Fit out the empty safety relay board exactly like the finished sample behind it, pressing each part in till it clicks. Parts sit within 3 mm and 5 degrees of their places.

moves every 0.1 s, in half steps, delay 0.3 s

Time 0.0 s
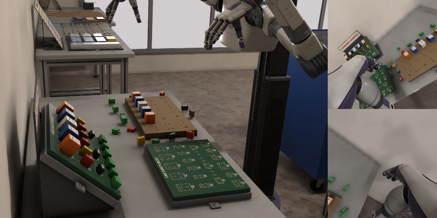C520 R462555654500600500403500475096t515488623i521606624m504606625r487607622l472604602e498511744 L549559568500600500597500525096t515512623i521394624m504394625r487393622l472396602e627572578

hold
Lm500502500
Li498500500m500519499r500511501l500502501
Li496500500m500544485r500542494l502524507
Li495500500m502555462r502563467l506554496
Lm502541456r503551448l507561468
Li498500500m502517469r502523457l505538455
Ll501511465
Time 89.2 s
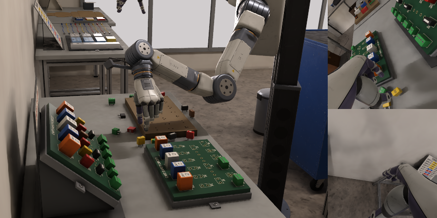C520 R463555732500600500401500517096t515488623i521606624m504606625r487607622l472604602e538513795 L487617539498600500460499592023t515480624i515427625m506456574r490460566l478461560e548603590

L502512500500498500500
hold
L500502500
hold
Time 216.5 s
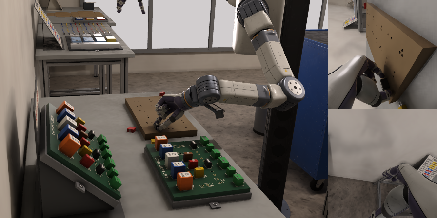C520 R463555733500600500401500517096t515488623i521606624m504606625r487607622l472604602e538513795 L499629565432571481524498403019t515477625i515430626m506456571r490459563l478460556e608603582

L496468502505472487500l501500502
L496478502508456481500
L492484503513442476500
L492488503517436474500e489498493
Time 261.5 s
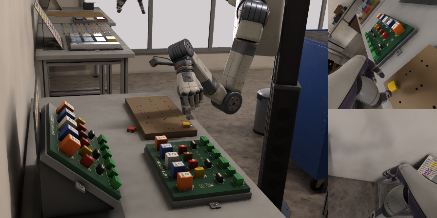C520 R463555733500600500401500517096t515488623i521606624m504606625r487607622l472604602e538512795 L522620571516599498482505598020t515477624i515429625m507456574r490460566l479461559e562626633

L490514499509506455500e472488501
L492514499506504463500e482492500
L496516500503502477500e491494507
L500518500503502488500e494496513
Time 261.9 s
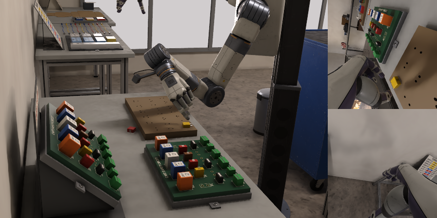C520 R463555733500600500401500517096t515488623i521606624m504606625r487607622l472604602e538512795 L521620571555583506487501599020t515477624i515429625m507456574r490460566l479461559e548621636

L500514500
hold
hold
hold
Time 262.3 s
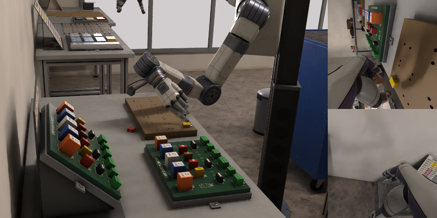C520 R463555733500600500401500517096t515488623i521606624m504606625r487607622l472604602e538512795 L521623571570571507490500599020t515477624i515429625m507456574r490460566l479461559e545619637

L500490500e493496507
L500484500498498500500e487492512
L500494500e488492518
L500512500e494496519
L500516500
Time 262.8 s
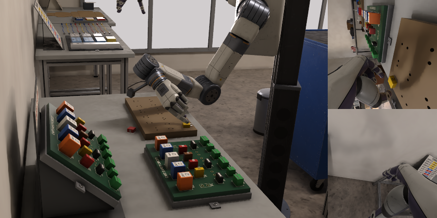C520 R463555733500600500401500517096t515488623i521606624m504606625r487607622l472604602e538513795 L521623571570571507490500599020t515477624i515429625m507456574r490460566l479461559e545619638

hold
hold
hold
L502506500e497498506
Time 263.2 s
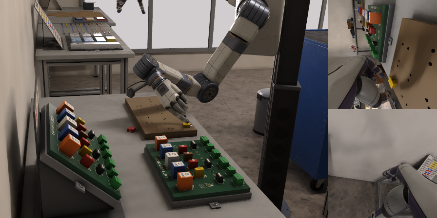C520 R463555733500600500401500517096t515488623i521606624m504606625r487607622l472604602e538512795 L521624571570571507489501599020t515477624i515429625m507456574r490460566l479461559e543618641

L502514498502498502500e494496513
L502520498e492494517
L500522498500498500500e494496517
L500518500
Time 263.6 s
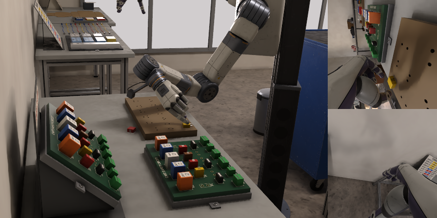C520 R463555733500600500401500517096t515488623i521606624m504606625r487607622l472604602e538512795 L521624571570571507489501599020t515477624i515429625m507456574r490460566l479461559e543618642

L500512500
hold
hold
hold
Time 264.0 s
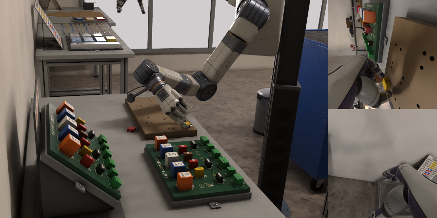C520 R463555733500600500401500517096t515488623i521606624m504606625r487607622l472604602e538513795 L521628571570571508488500599020t515477624i515429625m507456574r490460566l479461559e542617645

Lt500496501i500505500
hold
Li500505500
Lt500495500i500505500
Lt500494500i500505500
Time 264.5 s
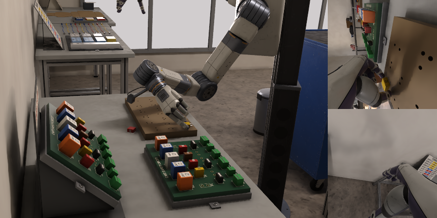C520 R463555733500600500401500517096t515488623i521606624m504606625r487607622l472604602e538512795 L521628571570571508488500599017t516476624i515431626m507456574r490460566l479461559e542617645

Lt500494500i500505500
Lt500496499i500504499
Lt500491497i501510497m500500498r500500498l500500499
Lt501486495i502515495m500500497r500500497l500500497
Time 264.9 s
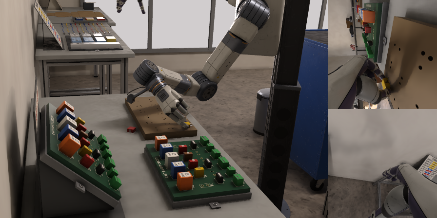C520 R463555733500600500401500517096t515488623i521606624m504606625r487607622l472604602e538512795 L521628571570571508488500599011t515472625i515435626m507456574r490460566l479461559e542617645

Lt501485495m500500497
Lt502484495i503515495m500500497r500500497l501500497
L500492500m500500497r500500497
L498484500500502502500t501485496m500500497l501499498
L498472500499506508500m500500497r500500497l500500498e505502495
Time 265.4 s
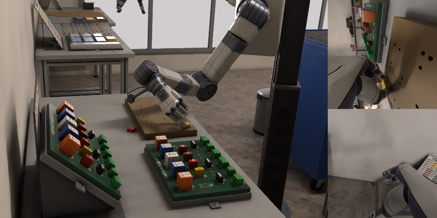C520 R463555733500600500401500517096t515488623i521606624m504606625r487607622l472604602e538513795 L521628571570571508488500599009t515471624i515437626m507456571r490460563l479460557e542617645

L496468502500514516500e516508498
L495468505499526528500m500500497r500499497l500500498e537520493
L493472507501536538500e555530491
L493478509504544548500t502485496m500500497l500499498e567532488
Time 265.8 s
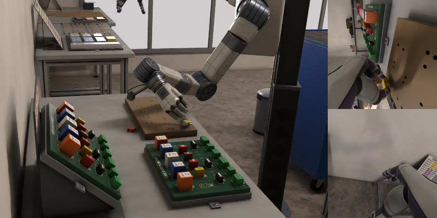C520 R463555733500600500401500517096t515488623i521606624m504606625r487607622l472604602e538512795 L521626571569572507489500599009t515471624i516437626m507456568r490460560l479460554e542617644

L493482507508548553500m500499498r500499499e569530488
L491488505513550555500e570528479
L491490505517550554500e559522485
L490494503522550552500m500500499r499499499l500499500e540512495
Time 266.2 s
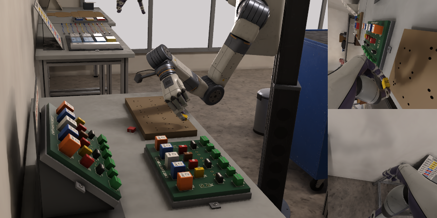C520 R463555733500600500401500517096t515488623i521606624m504606625r487607622l472604602e538512795 L519621571550586495511500599009t515471624i516437626m507456565r490459557l479460552e551622643

L490496501526550551500e522506501
L490498499530550549500
L490502499534550546500
L488504497537550542500e501500458
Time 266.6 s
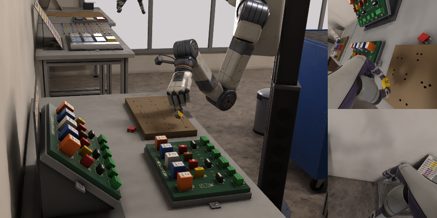C520 R463555733500600500401500517096t515488623i521606624m504606625r487607622l472604602e538513795 L515619572514599494544499590009t515471624i516437625m507455563r490458557l478459551e562626640

L485506496541550539500e524502431
L485506494545550535500e545502410
L485506494546548531500e553498407
L487508495546544527500e550492413
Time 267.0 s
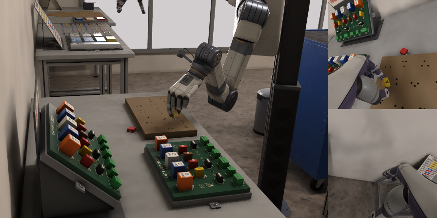C520 R463555733500600500401500517096t515488623i521606624m504606625r487607622l472604602e538513795 L512619573485598515571500570009t515471624i516437625m507455562r490457556l478458551e563626637

L488510497541538521500e543488426
L488512497534530514500e535486437
L490512497527524509500t503485496i501515495e526488448
L494516499519514506500e520492467
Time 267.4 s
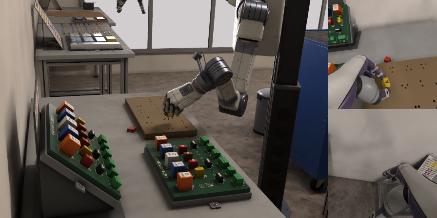C520 R463555733500600500401500517096t515488623i521606624m504606625r487607622l472604602e538512795 L509620574476585548590500544009t515471624i516437625m507455562r490457556l478458551e572626620

L496518498510508503500e518496482
Le513498494
hold
hold
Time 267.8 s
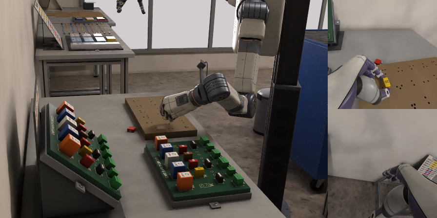C520 R463556733500600500401500517096t515488623i521606624m504606625r487607622l472604602e538513795 L507622574481572566596500528009t516471624i515437625m507455562r490457556l478458551e578624610

hold
L500506500500504504500e507500495
L500510500501506506500e515498492
L502512500500506504500t500484495e521496489
L502510500e519496492
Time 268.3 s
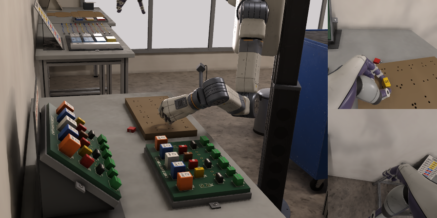C520 R463555733500600500401500517096t515488623i521606624m504606625r487607622l472604602e538512795 L507623574481571568596500526009t517471624i515437625m507455562r490457556l478458551e579624609

L500510500e513498494
L500510500
hold
hold
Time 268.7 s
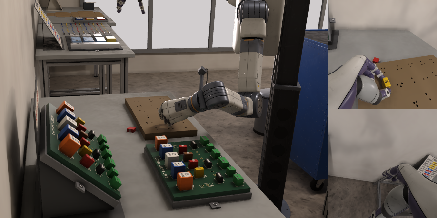C520 R463555733500600500401500517096t515488623i521606624m504606625r487607622l472604602e538512795 L507625574482571569597503523009t516471624i515437625m507455562r490457556l478458551e582623607

hold
L500504500
L500508500
hold
hold
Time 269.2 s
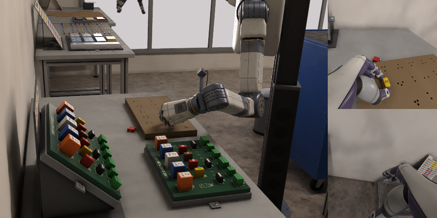C520 R463555733500600500401500517096t515488623i521606624m504606625r487607622l472604602e538512795 L507626574482570569597503523009t516471624i515437625m507455562r490457556l478458551e583623607

hold
Lt500489497i502512497
Lt500496499i501504499
Lt500501500i500499500
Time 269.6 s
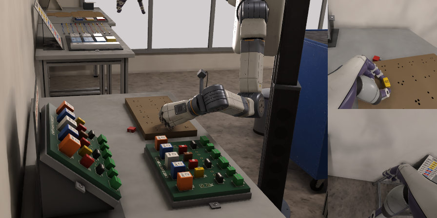C520 R463555733500600500401500517096t515488623i521606624m504606625r487607622l472604602e538512795 L507628574482570569597503523009t516471624i515437625m507455562r490457556l478458551e583623607

Lt500503500i500497500
Lt500505500i499495500
Li500496500
Lt500502500m500501503r500501502l500501502
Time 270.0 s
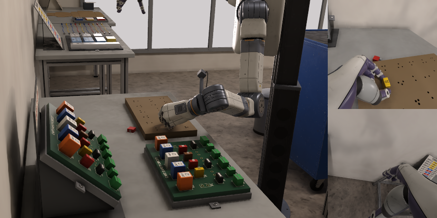C520 R463555733500600500401500517096t515488623i521606624m504606625r487607622l472604602e538512795 L507627574482571569597503523012t516472624i515435626m507455562r490457556l478458551e583623607

Lm500501506r501503503l501502503
Lr500502506l500501503
Lm499500506r500501504l501501505
L500496500m499500506r500500503
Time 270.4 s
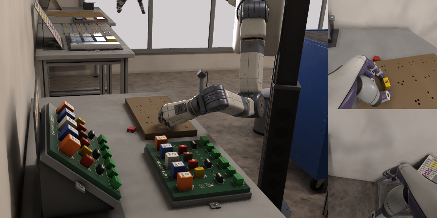C520 R463555733500600500401500517096t515488623i521606624m504606625r487607622l472604602e538512795 L507628574482571569597503523017t516476624i515431626m507456564r490458557l478459552e583623607

L500480500498496498500r500500502l501501504
L500462502494490499500r500500502l500500502
L502456504483472494500m500500502r500500502l500500502
L503464508474456489500r500500502l500500501
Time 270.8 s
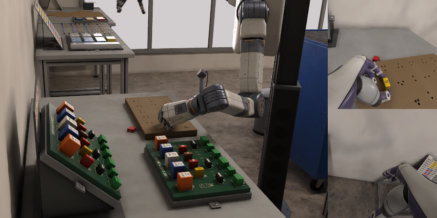C520 R463555733500600500401500517096t515488623i521606624m504606625r487607622l472604602e538512795 L507627574482571569597503523017t516476624i515431626m506457572r490460563l479461557e583623607

L503474510470442484500r500500502e519518556
L501480510469438480500e511518559
L499486510469434476500e517512540
L497490508471434473500e532500502
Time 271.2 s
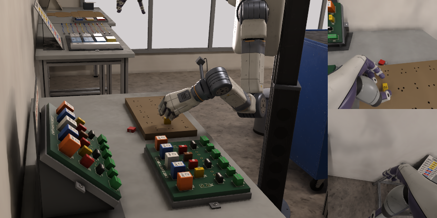C520 R463555733500600500401500517096t515488623i521606624m504606625r487607622l472604602e538512795 L507620574473579554590502543017t516476624i515431626m506457574r490460565l479461560e586624611

L497494508474434469500e520494479
L497496506478436468500e481494478
L497498506482434464500e433500496
L495500505485434463500
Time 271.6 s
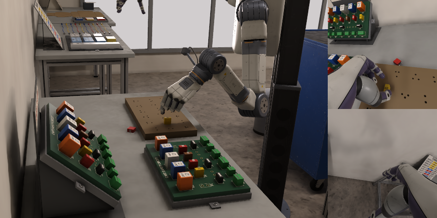C520 R463556733500600500401500517096t515488623i521606624m504606625r487607622l472604602e538513795 L506618575470592524564501577017t516476624i515431626m506457574r490460566l479461560e590627618

L493502505489434461500e393496511
L492502501493438463500e372496558
L494504501498444466500e359490604
L495506505502450468500e368480611
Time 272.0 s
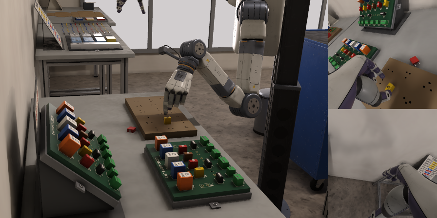C520 R463555733500600500401500517096t515488623i521606624m504606625r487607622l472604602e538512795 L507618576486599503525501597017t516476624i515431626m506457574r490460566l479461560e581626616

L495508505505458471500e395472585
L496508502505464475500e420470558
L498512500504476483500e450478538
L498516500503486490500e471486528
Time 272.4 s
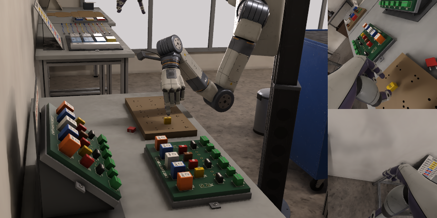C520 R463555733500600500401500517096t515488623i521606624m504606625r487607622l472604602e538512795 L506618576506600500489501599017t516476624i515431626m506457574r490460566l479461560e557624631

L498514500501494494500e488494518
hold
hold
hold
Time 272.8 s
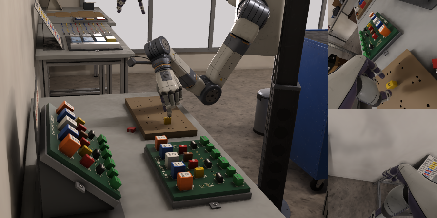C520 R463555733500600500401500517096t515488623i521606624m504606625r487607622l472604602e538512795 L506620576516599504474500597017t516476624i515431626m506457574r490460566l479461560e546620639

L502508498500506502500t500496500i500504500
L502518498500510502500t500496499i500505499
L502524500t500492498i501509498m500500498r500499498l500500498
L500524500t500498499i500503499m500499500r500499500l501500500
L500520500t500495499i500506499m500500499r500500499l500500499
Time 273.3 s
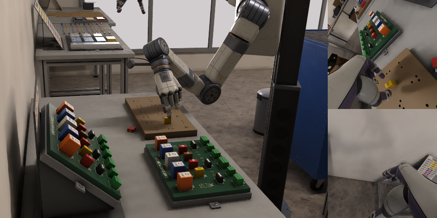C520 R463555733500600500401500517096t515488623i521606624m504606625r487607622l472604602e538512795 L506621576517599504475500597016t516475624i515431626m506457574r490460566l479461560e546620641

L500514500t500491498i501509497m500500497r500500497l500500497
Lt500490498i501510497r500500497l501500497
L500502500t499505502i499493502m500500502r500500502l500500502
Lt499507502i498491502m500500502r500500502l500500502
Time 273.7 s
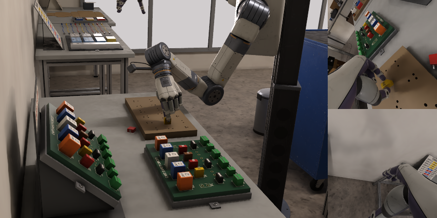C520 R463555733500600500401500517096t515488623i521606624m504606625r487607622l472604602e538512795 L506625576516599504478500597007t516470623i516438624m506456573r490459565l479461559e549621642

Lt500508502i499491502m500500502r500500502
Lt500503501i500497501m500500501r500500501l500500501
Lt500493500i500505500
Li500506500
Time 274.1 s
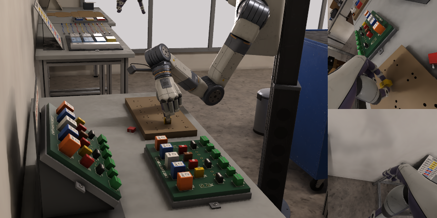C520 R463555733500600500401500517096t515488623i521606624m504606625r487607622l472604602e538512795 L506626576516599504478500597008t515470624i515437625m506457573r490460565l479461559e549621642

Lt500492500i500507500
Lt500494500i501506500
Lt500495500i501507500
Lt501496498i501505498
